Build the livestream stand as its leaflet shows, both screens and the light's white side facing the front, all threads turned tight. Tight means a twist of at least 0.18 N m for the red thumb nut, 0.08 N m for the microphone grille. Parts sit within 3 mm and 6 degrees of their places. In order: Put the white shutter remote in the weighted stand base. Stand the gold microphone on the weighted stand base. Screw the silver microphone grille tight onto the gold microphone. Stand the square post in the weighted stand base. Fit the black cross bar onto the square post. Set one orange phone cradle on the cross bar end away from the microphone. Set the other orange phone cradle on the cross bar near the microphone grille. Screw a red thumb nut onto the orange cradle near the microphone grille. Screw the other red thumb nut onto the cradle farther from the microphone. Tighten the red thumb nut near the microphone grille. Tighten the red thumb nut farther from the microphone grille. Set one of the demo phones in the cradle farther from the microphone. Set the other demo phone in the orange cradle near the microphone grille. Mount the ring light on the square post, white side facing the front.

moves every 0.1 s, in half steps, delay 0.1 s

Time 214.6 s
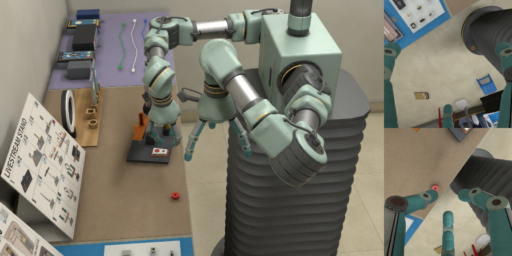C536 R480743570508599513597489524036t500474647i523513646m478513647e477683631 L512692506500600500492500600142t500582647i571459647m429459647e552664458

R517616448499450496500
R513618464499452496500
R510616476499456496500
R506600488500464497500
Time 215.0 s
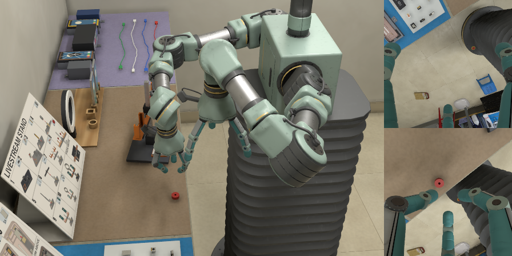C536 R483762561507599515586486549036t500474647i523513646m478513647e481694621 L512692506500600500492500600142t500582647i571459647m429459647e552663458

R504580495499474498500
R503548500
hold
hold
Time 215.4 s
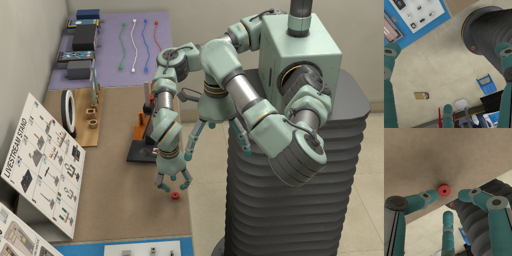C536 R483774560506598516578485561036t500474647i523513646m478513647e483700619 L512692506500600500492500600142t500582647i571459647m429459647e552663458

hold
hold
R503510500
R503524500501498502500
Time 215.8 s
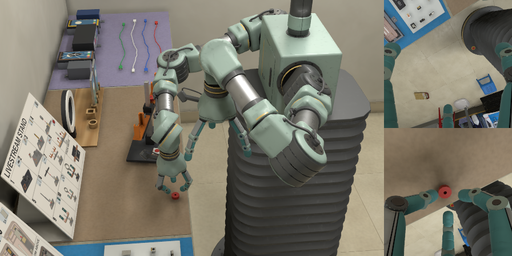C536 R483775560506599516578486561036t500474647i523513646m478513647e483700619 L512692506500600500492500600142t500582647i571459647m429459647e552663458

R504538502
R504544502
R502540503
R502534503
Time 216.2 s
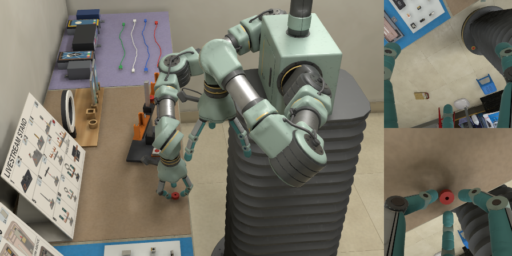C536 R483782559505598517577486562036t500474647i523513646m478513647e485705618 L512692506500600500492500600142t500582647i571459647m429459647e552663458

R502520503
hold
Rt500503500i497498500m504498500
Rt500504501i496498500m504497500
